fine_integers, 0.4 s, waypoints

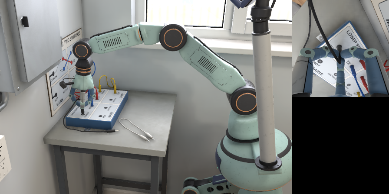R 622 74 879, 9 5 -99, 38 -93 -1, 6, tips 0 -12 132, 8 5 133, -10 6 133. Base. Camera 167 1156 1465, 15 -89 -43, -99 -17 1
62153,7379,87877,-30450,-5947,-1599,609,0,-1220,13244,827,469,13278,-956,626,13284,0,0,0

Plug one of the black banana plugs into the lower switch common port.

62121,7298,86235,-30447,-5942,-1564,231,0,349,12069,-1079,-643,11435,1031,-602,11397,0,-1,0
